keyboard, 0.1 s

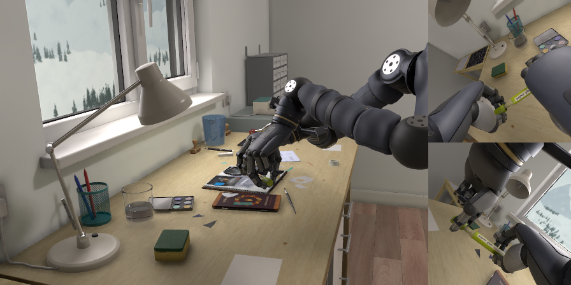R 77 345 1051, -48 87 -14, -83 -50 -24, 10, tips 15 35 125, 24 60 125, 6 60 125, -10 43 56, -22 42 51. L 110 338 947, 11 99 -5, 95 -9 32, 8, tips 15 -34 124, 25 -56 125, 6 -57 125, -10 -43 56, -22 -42 51. Camera 474, -1 24 97, 100 4 0

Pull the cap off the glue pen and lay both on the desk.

R> a1 w4 x10 thumb 0 -5 2 index 0 4 0 middle 0 2 1 L> d1 r1 s4 x8 thumb 0 4 3 index 1 -2 1 middle 0 -2 2
